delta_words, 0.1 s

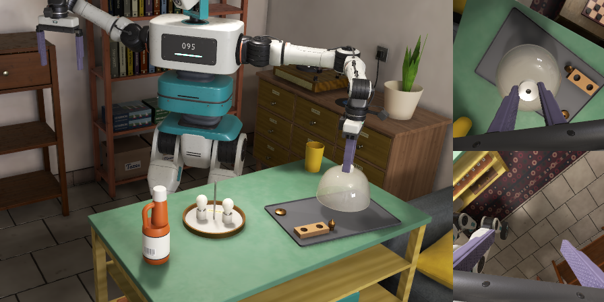R -554 539 1845, 0 100 0, -97 0 23, 128. L 428 741 1545, 1 100 0, -38 0 -93, 36. Base. Camera 914, 2 42 91, 100 -5 0

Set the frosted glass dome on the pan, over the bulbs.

R right 0 tipaway 0 L left 45 up 30 near 10 tipaway 0 close 6
